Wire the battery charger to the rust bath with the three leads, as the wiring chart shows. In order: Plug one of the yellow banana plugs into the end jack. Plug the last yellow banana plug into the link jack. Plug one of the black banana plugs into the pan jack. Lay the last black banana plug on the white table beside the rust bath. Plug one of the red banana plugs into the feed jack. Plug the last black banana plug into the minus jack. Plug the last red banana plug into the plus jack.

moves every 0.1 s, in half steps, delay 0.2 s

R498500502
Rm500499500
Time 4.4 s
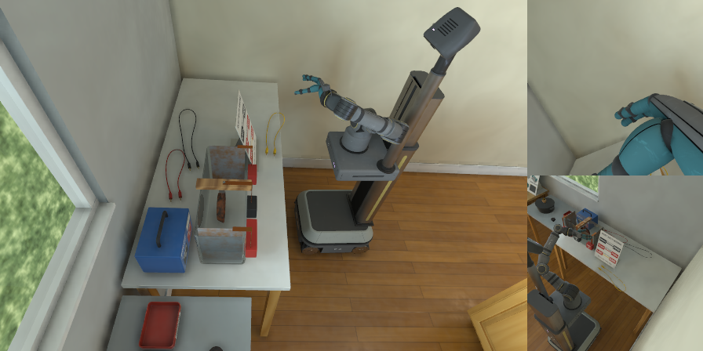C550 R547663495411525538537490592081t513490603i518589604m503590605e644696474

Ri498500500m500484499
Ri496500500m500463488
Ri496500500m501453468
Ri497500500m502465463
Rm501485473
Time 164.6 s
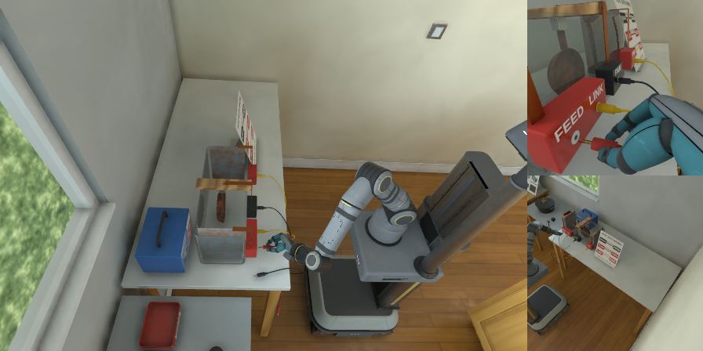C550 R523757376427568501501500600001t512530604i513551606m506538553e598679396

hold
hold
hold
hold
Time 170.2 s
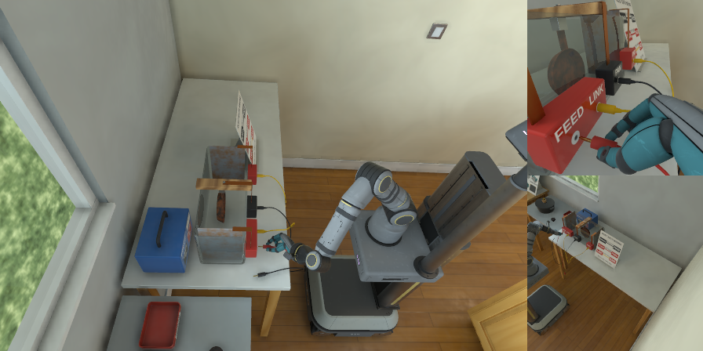C550 R523757376427568501501500600001t513530604i514551606m506538553e598679396

hold
hold
hold
hold
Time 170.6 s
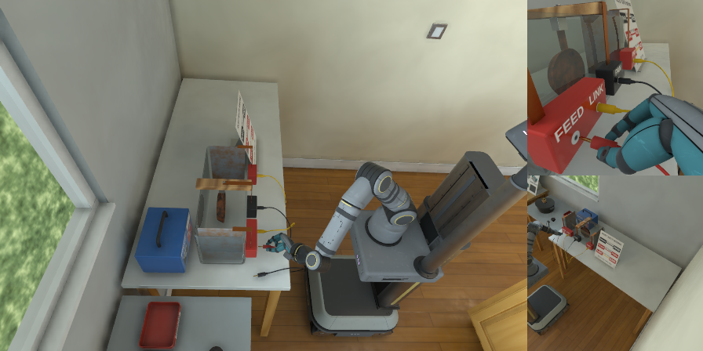C550 R523757376427568501501500600001t513530604i514551606m506538553e598679396

hold
hold
hold
hold
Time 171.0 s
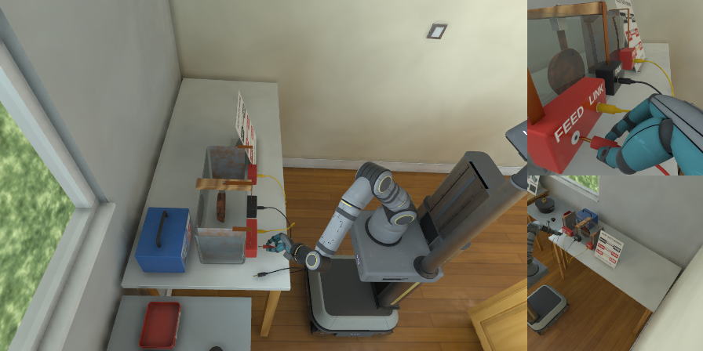C550 R523757376427568501501500600001t513530604i514551606m506538553e598679396

hold
hold
hold
hold
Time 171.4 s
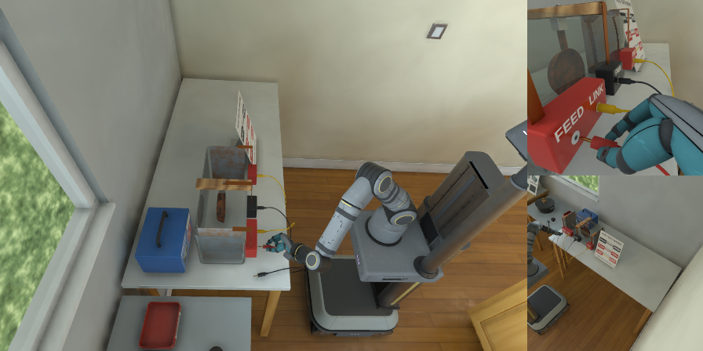C550 R523757376427568501501500600001t513530604i514551606m506538553e598679396

hold
hold
hold
hold
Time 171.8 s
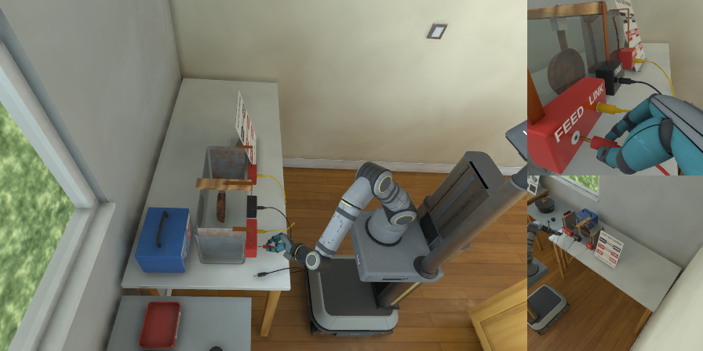C550 R523757376427568501501500600001t513530604i514551606m506538553e598679396

hold
hold
hold
hold
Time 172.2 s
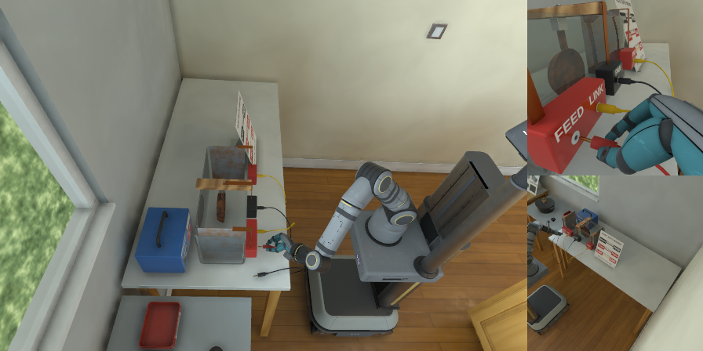C550 R523757376427568501501500600001t513530604i514551606m506538553e598679396

hold
hold
hold
hold
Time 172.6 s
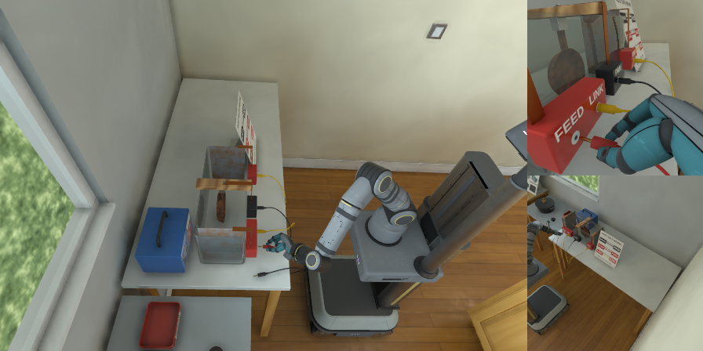C550 R523757376427568501501500600001t513530604i514551606m506538553e598679396

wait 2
R498500502
R496502502
R494502502
R494502502
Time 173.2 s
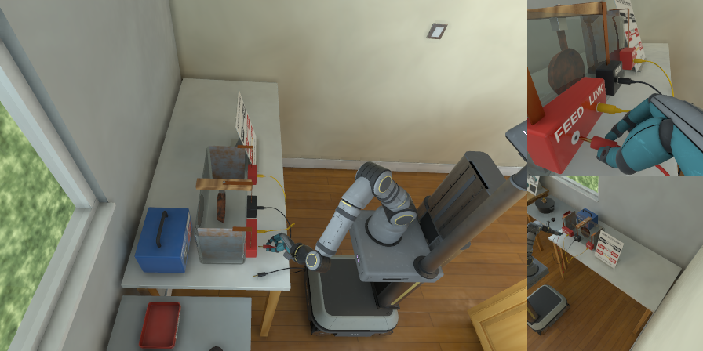C550 R522757376427568501501500600001t513530604i514551606m506538553e598679396

R494500502
R494500502
R494498500
R494496500
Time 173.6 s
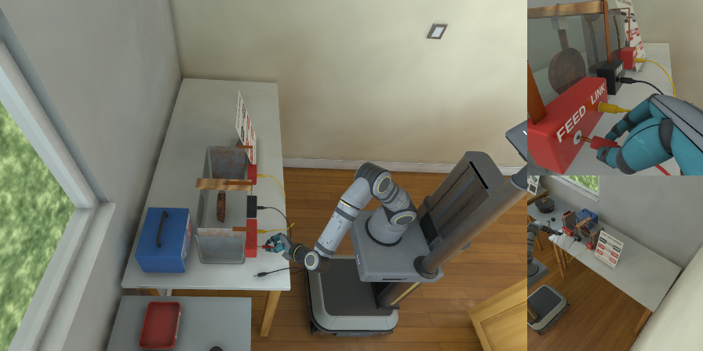C550 R522757376427568501501500600001t513530604i514551606m506538553e597680396

R494496500
R494498500t502513495i501487496
R496500502
hold
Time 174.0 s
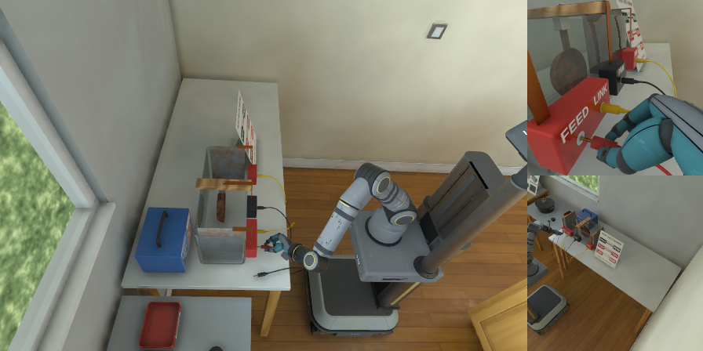C550 R521757375427568501501500600001t513530604i514551606m506538553e597680396

hold
hold
hold
hold
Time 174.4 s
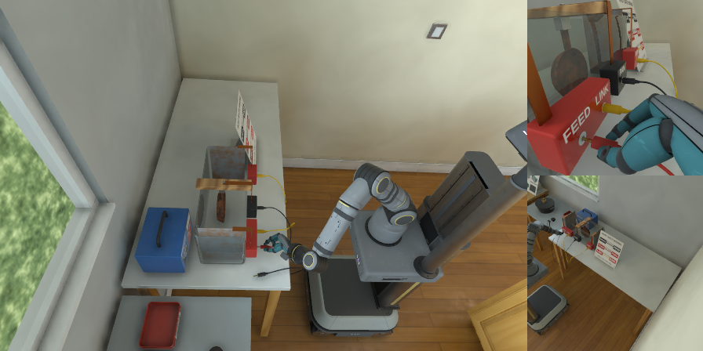C550 R520757375427568501501500600001t513531604i513552606m506538553e597680396

R496498502t502514495i503484494
R492496501t502519492i504479491
R488496501t502520492i504478491
R484498501t503522490i504477490
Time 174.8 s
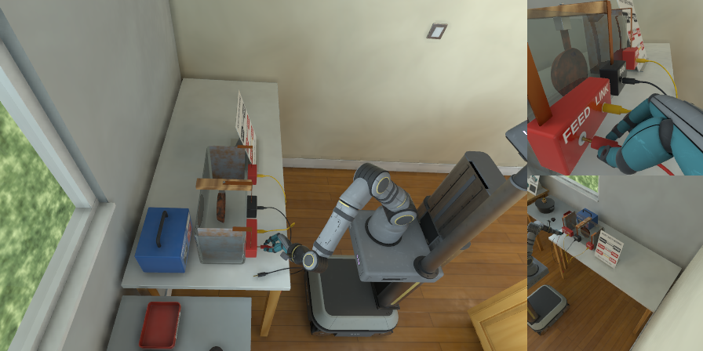C550 R520757375427568501501500600001t513531604i513551606m506538553e597680396

R480500501t504526487i505473487
R476500498t506530484i506469483
R476500496t507533481i507466480
R476500496t507535478i508463476
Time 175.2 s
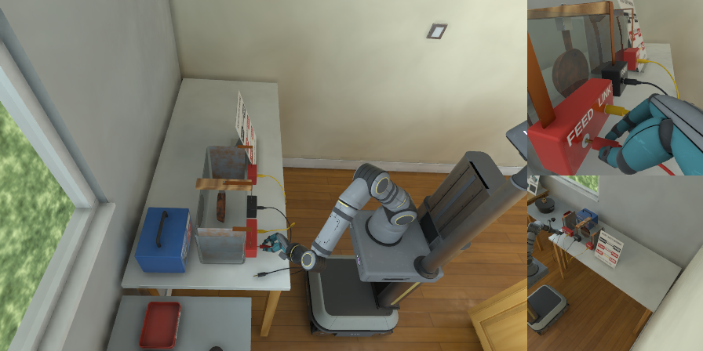C550 R518757376427568501502500600000t512532604i514551606m506538553e596681396

R472502496t509538474i510460472
R472502496
R474502498t508536476i510459471
hold
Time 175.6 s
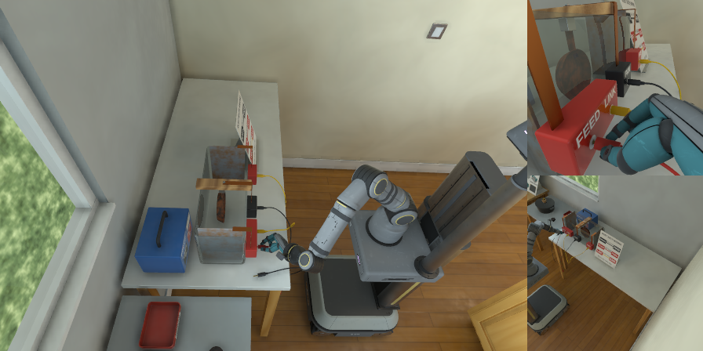C550 R517756375427568502502500600000t510534603i513552606m506538553e595682395

R488504503
R502512506
R508512506
R510512507
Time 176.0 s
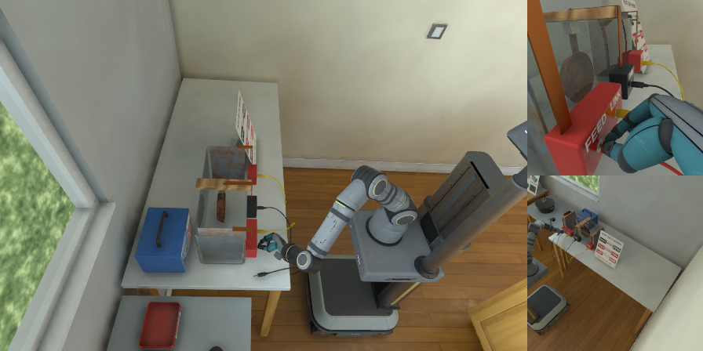C550 R515755375426567501502500600000t511538601i514549605m506538553e595682395

hold
R506510504
hold
hold
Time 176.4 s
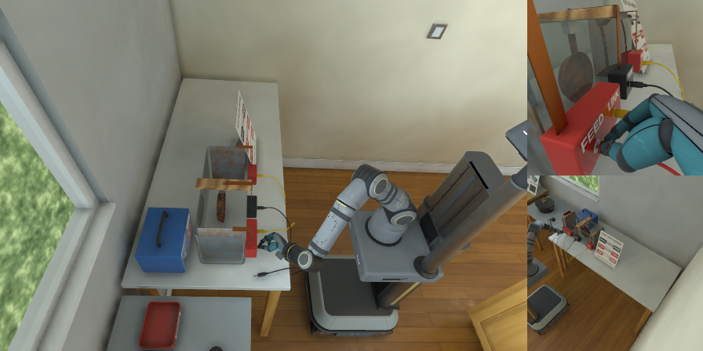C550 R516755375426567501501500600000t514536602i514548605m506538553e596681396

R502510502
R498510502t505532478i508464473
Rt503524486i505472483m500500502
Rt500504498i501491496m500499503
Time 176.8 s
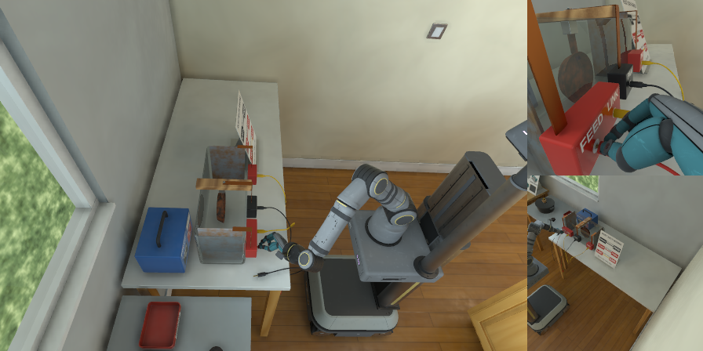C550 R516755375426567501501500600000t514536602i514548605m506538553e596681396

Rt499488502i499507500m500499508
Rt499486502i498509500m500499505
R498508502t498485502i498511501
Rt498490501i498507501m500500502
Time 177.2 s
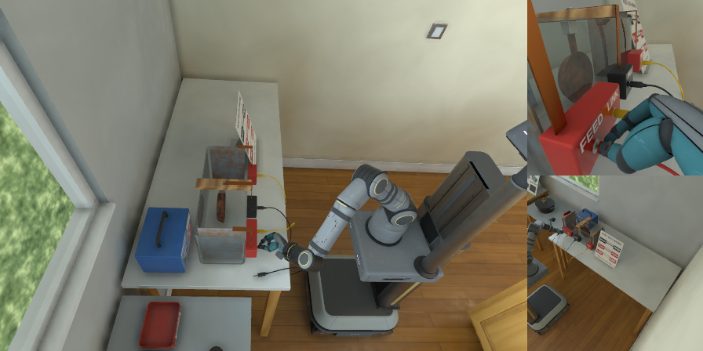C550 R516756375426567501501500600000t514531603i514550604m506536558e595682396

Rt499497500i499501500
R502498502t500501500i500498500
R514500503500498500500m500500502
R526500504t500502500
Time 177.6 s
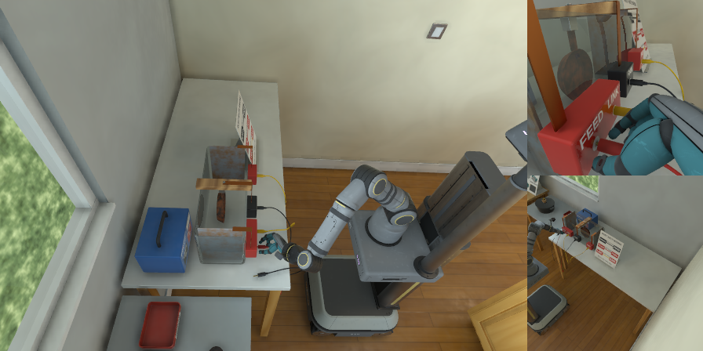C550 R516757375427568501501500600014t512520604i512558605m506536561e595682396

R534500504500496502500
R534500504t500501500
R524500506
R514500505
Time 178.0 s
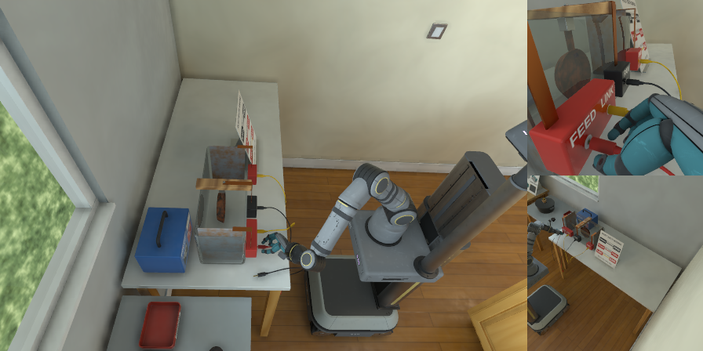C550 R520757376426567500499500600011t512522604i513556605m506536562e598679396

hold
Rt500502500i500497500
Rt500504500i500495500
Rt500504500
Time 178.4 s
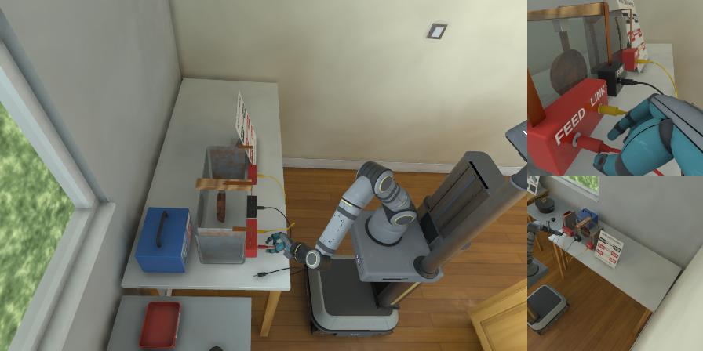C550 R522757376426567500499500600011t512523604i513556605m506536562e599679396

Rt500504500i501495500
Rt500504500i501495500
Rt500504500i501495500
Rt500504500i500495500
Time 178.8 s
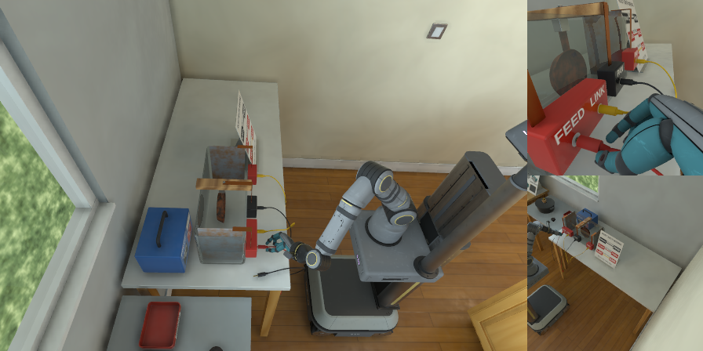C550 R522757376426567500499500600004t513527604i513550605m506536562e599679396

Rt500504500i500495500
Rt500501500i500497500
Rt502516493i503484492m500500499
Rt504531483i507470480m500500497
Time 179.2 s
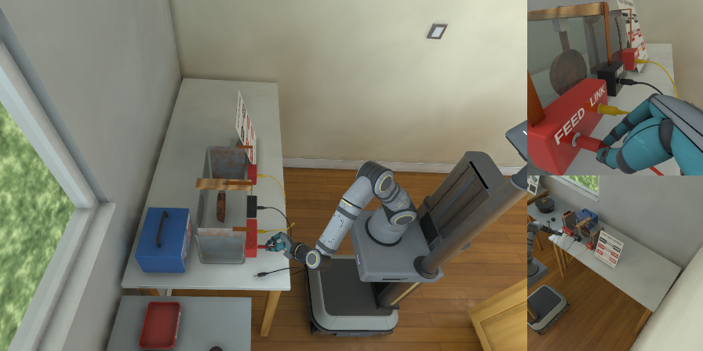C550 R522757376426567500499500600000t513530605i513546606m506536562e599679396

Rt507542472i510460468
Rt506539476i508464473m500500497
Rt504533479i507468476m500500497
Rt505533478i508467475
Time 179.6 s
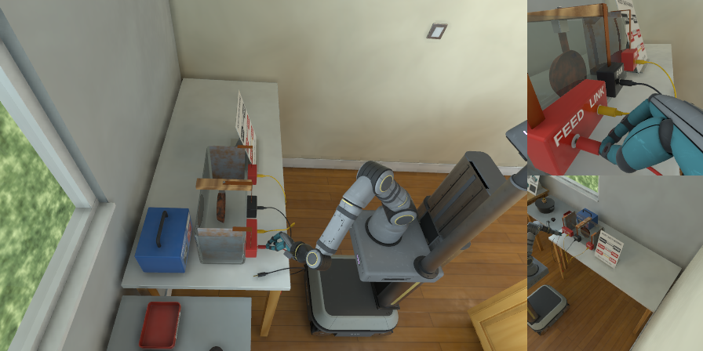C550 R522756376426567500499500600000t514536603i515541604m506536560e599678396

Rt505534477i508466473m500500497
Rt506534477i508465472
Rt507534476i509464471m500500497
Rt507535475i509464470
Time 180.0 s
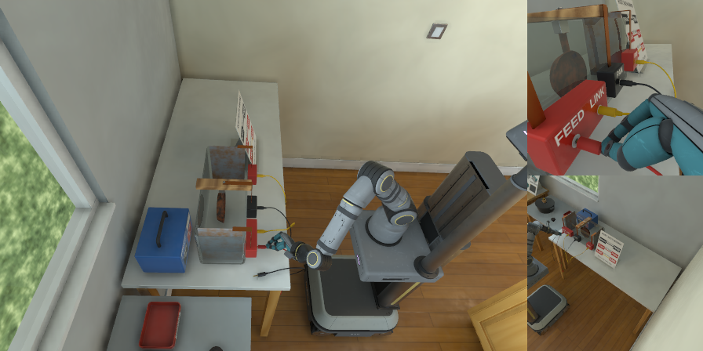C550 R522756376426567500499500600000t512537602i515542605m506536556e599678396

R494506502m500501498
R488506501500498500500
R484506499
R480506499m500501499
R476506498
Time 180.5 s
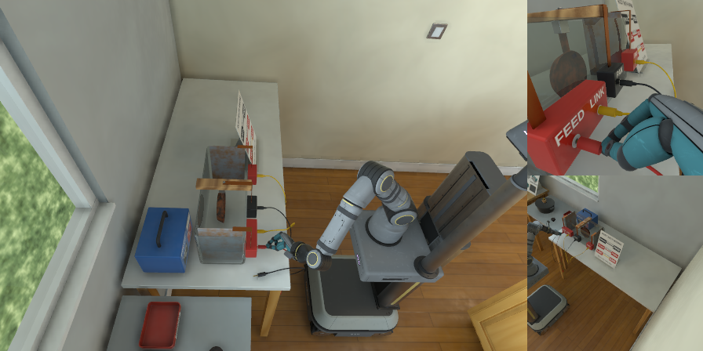C550 R522756376426567500499500600000t511537602i514542605m506537553e599678396

R474506498
R474508498t508533477i509464472e484514505
R474510496t508530481i508468477
R478512499t509531481i508467476m500500501
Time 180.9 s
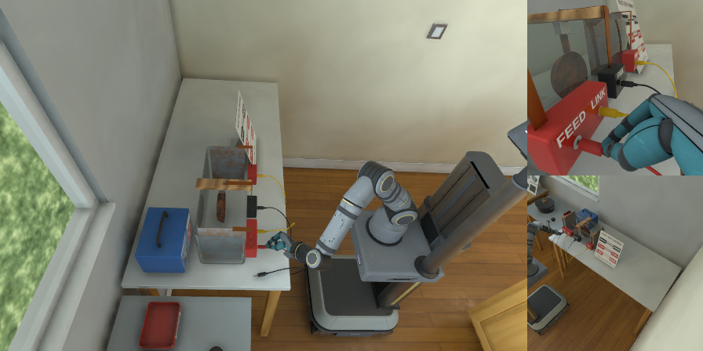C550 R522755376426567500500500600000t509537602i514541605m506538553e598679396

R486512499t510532479i508467475
R492512499t510533478i508467474
R496512500t510534477i508466473
R496512500t510535476i508466472
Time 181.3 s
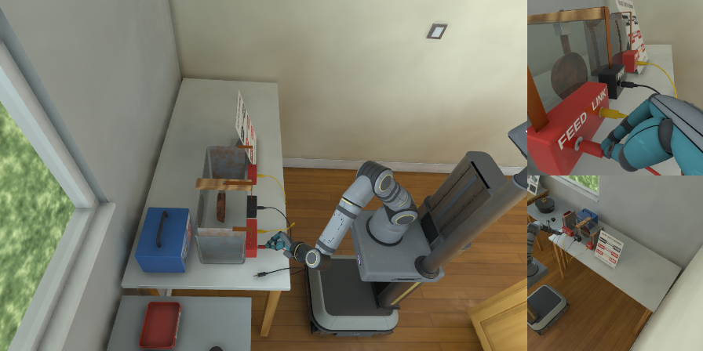C550 R522755376425567500500500600000t508537602i515539604m506538553e598679397

R496510502
R499506514t510527480i503488488m500500499
Rt509525482i501493494
Ri501494495
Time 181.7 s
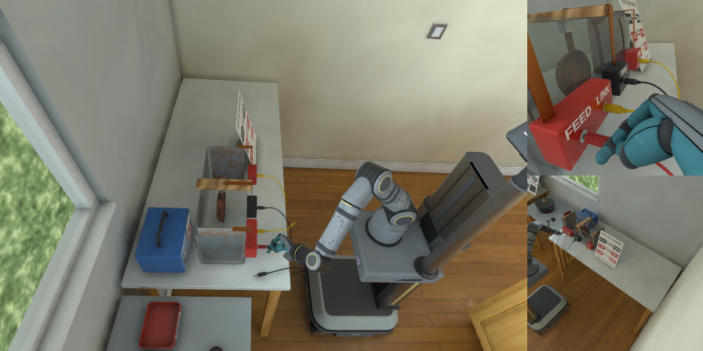C550 R521756374425567498498500600000t509546598i519517590m506538553e598679397

Ri502492493
R498500504500500500500t508524482
Ri502491491
Rt508525482i503489490
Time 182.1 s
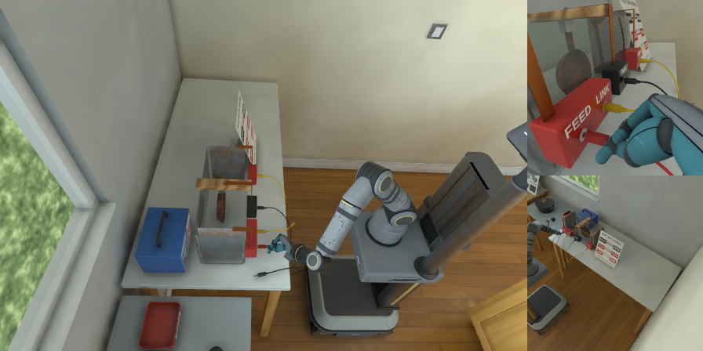C550 R522756374426567498498501600000t510547599i519519593m505539553e598679397

Rt507523483
Rt507522484
R499500512t508522484i503488488m500499500
Rt507515489i501493494m500498501
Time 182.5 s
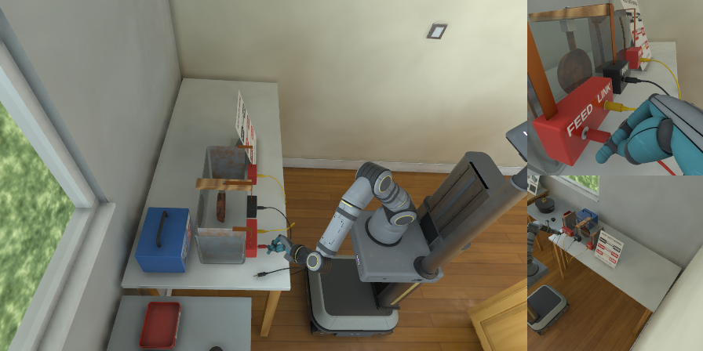C550 R522756373425567497497501600000t510550598i519520593m505540553e598679397

R499500510t502497500i498514507m500499502
R499496510t499477505i496532512m500498505
R499490508t498471505i497536512m500496506
R500484504t499472504i498531508m500498506
R500480500t504487503i499515504m500499504
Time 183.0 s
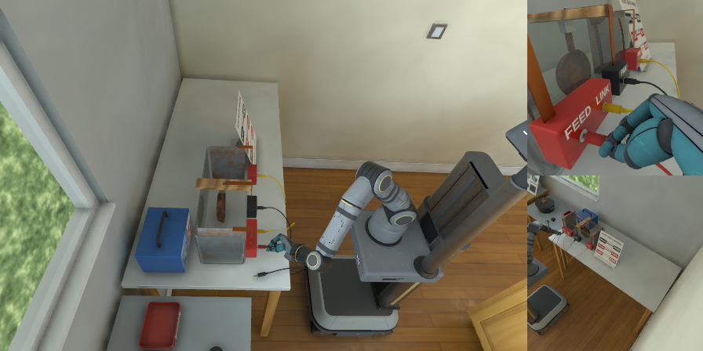C550 R522755374425567498498501600000t507535601i516542602m505537558e598679397

R498486502t504493501i498512502
Rt503498501i498504500
R502494506
R505494512500502500500t501500500
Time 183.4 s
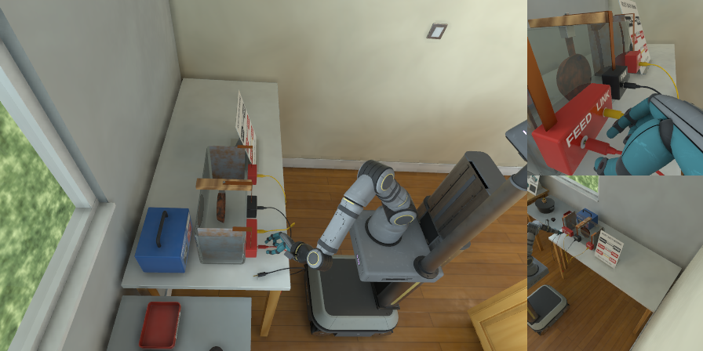C550 R522753374426567498498500600017t511519604i513560606m505536562e600678397

R509492519
R511492521502504498500i500499500
R509494519
hold
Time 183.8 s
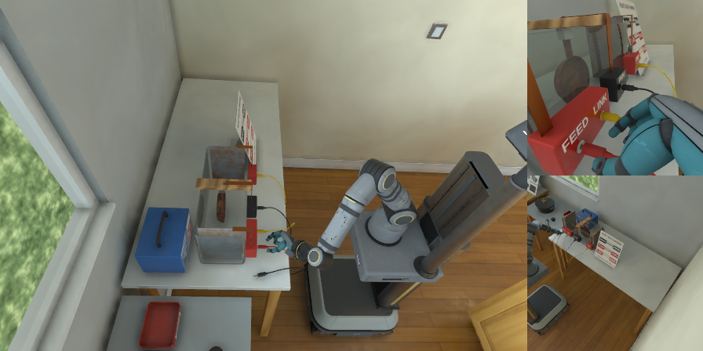C550 R523752376426567499499500600017t512519604i513560606m505536562e601676398

hold
hold
R490506497i500498500
R482512495t501501500i500497499
R474520492498500502500t501509498i501489497m500500499
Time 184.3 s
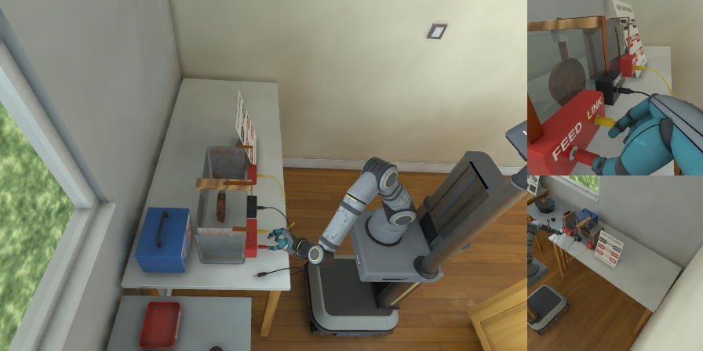C550 R523752377426567500500500600016t512519604i513559606m505536562e602676398

R474522492t501500500i500498499m500501500
R480524495t501507499i501493499m500500499
R486522497t500497501i499506501m500500501
R492516499i499505501
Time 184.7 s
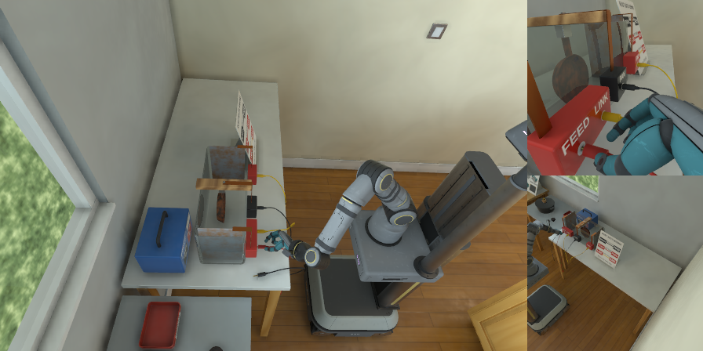C550 R520755376426567500500500600010t513523603i514553604m505537562e598679397

hold
hold
Rt500502500i500499500
Rt500505500i500496500
